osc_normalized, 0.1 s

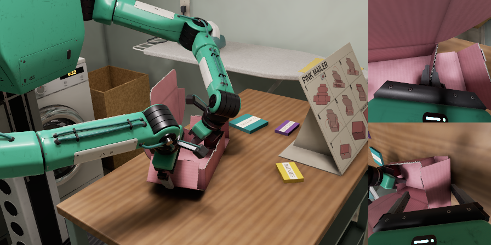R 556 -50 88, -16 54 -83, 11 -82 -56, 110. L 501 172 18, -57 12 -82, 17 98 2, 3. Base. Camera 987 -801 633, -42 79 -44, 89 45 -5

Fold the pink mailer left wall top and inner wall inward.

[-0.005, 0.020, 0.010, 0.109, 0.019, -0.002, -0.99, 0.000, 0.000, 0.000, 0.000, 0.000, 0.000, 0.91, 0.000, 0.000, 0.000]
